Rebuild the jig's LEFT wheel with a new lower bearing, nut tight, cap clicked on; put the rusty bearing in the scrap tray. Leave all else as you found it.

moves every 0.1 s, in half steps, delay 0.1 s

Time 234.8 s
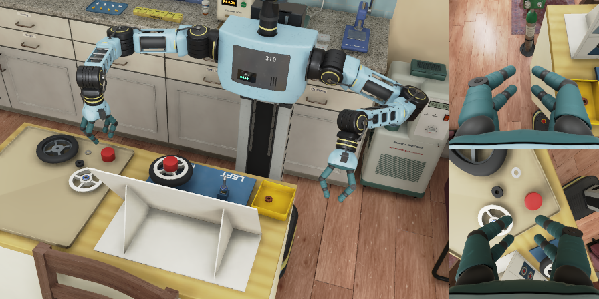C540 R404744556501600500578499563035t519474631i519525631m481525631r481474631e416697630 L589742492479576439405500532024t519520630i519479631m481480631r481520631e660714572

R366504547499520503500
R367510548499520503500
R371524546499520503500e499500484
R378542544501520502500e501504471
R391560538501518502500e504508465
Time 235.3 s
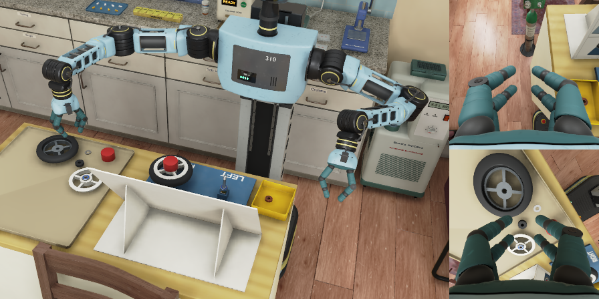C540 R378746565501600500586499552035t519474631i519525631m481525631r481474631e416697631 L589742492479576439405500532024t519520630i519479631m481480631r481520631e660713572

R419576530
R445580521499508503500
R470568512
R487548506
R497528502
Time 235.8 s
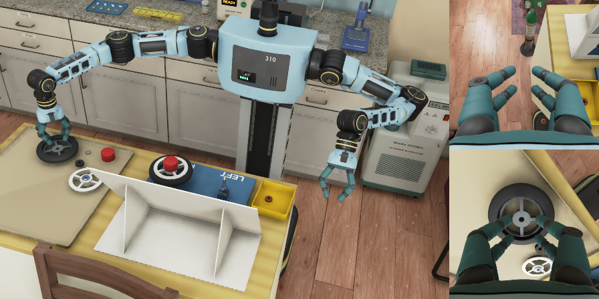C540 R364760570501600500589499545035t519474631i519525631m481525631r481474631e416700625 L589742492479576439405500532024t519520630i519479631m481480631r481520631e660714572

hold
hold
hold
hold
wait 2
R503498501
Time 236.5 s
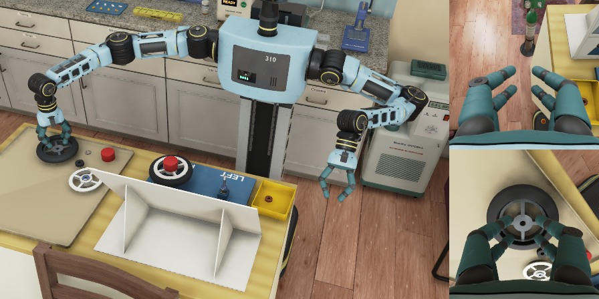C540 R363763570501600500589499545035t519474631i519525631m481525631r481474631e417701624 L589742492479576439405500532024t519520630i519479631m481480631r481520631e660714572

R504498500
hold
R506498501
hold
hold
hold
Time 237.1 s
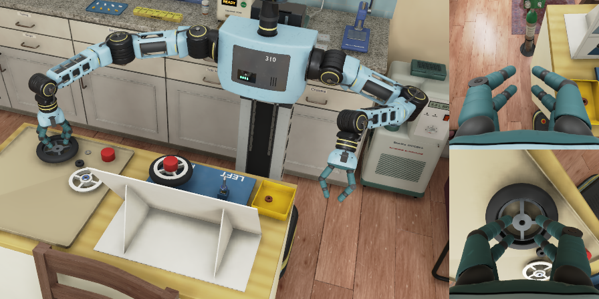C540 R364763569501600500589499545035t519474631i519525631m481525631r481474631e417701625 L589742492479576439405500532024t519520630i519479631m481480631r481520631e660714572

R500506500
R499516498501502502500
R500532496
R500544496
R501546497
R500538500
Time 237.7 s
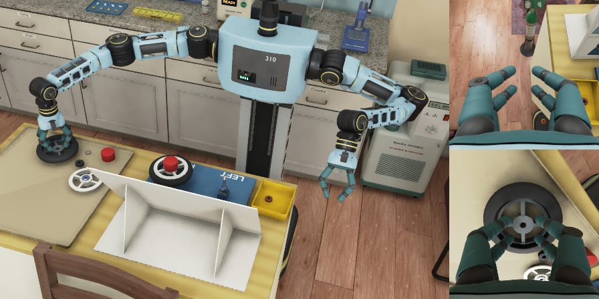C540 R364767569500600501590500544035t519474631i519525631m481525631r481474631e417702623 L589742492479576439405500532024t519520630i519479631m481480631r481520631e660714572

R501522502
R501510502
hold
hold
hold
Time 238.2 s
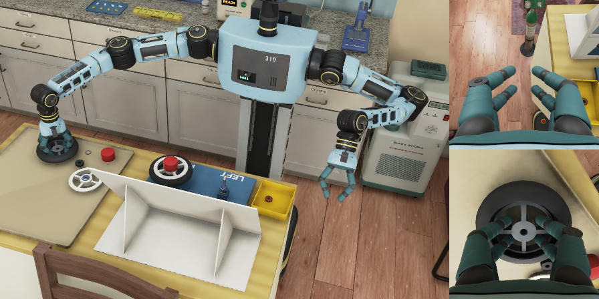C540 R363772569500600501590500544035t519474631i519525631m481525631r481474631e417704621 L589742492479576439405500532024t519520630i519479631m481480631r481520631e660714572

Rt500506500i500494500m500495500r500505500
hold
Rt500506500i500494500m500495500r500505500
Rt500506500i500494500m500495500r500505500
Rt500501500i500494500m500495500r500505500
Ri500499500m500499500r500505500
Rt500509496i500488495m500489496r500511496
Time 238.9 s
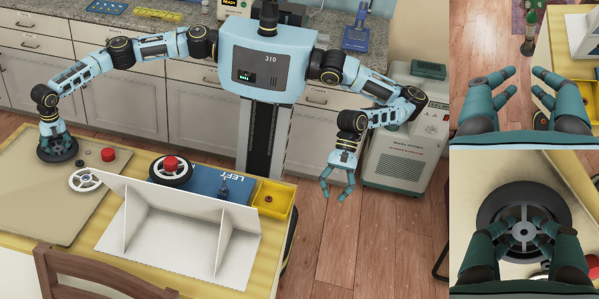C540 R363772569500600501590500544022t519480632i519519632m481519632r481480632e417704621 L589742492479576439405500532024t519520630i519479631m481480631r481520631e660714572

Rt500522490i500471485m500472486r500528486
Rt500526487i500463478m500464479r500535479
hold
Rt499522489i500466480m500467481r500532481
Rt499521490
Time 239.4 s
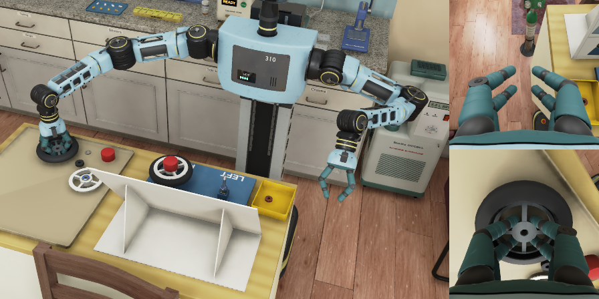C540 R363772569500600501590500544014t520486629i519516630m481516630r481484630e417704621 L589742492479576439405500532024t519520630i519479631m481480631r481520631e660714572

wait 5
R502494503
hold
hold
R503496501
hold
hold
R503484501
R504468502
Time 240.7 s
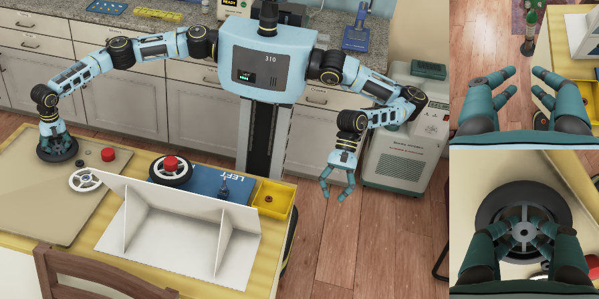C540 R363772569500600501590500544014t520486629i519516630m481516630r481484630e417704622 L589742492479576439405500532024t519520630i519479631m481480631r481520631e660714572

R507442500
R515420498
R531396492t498522489i500464478m500466479r500534480
R548384486t498524487i500461474m500462475r500537476
R573388477t498527484i500458469m500459470r500541471
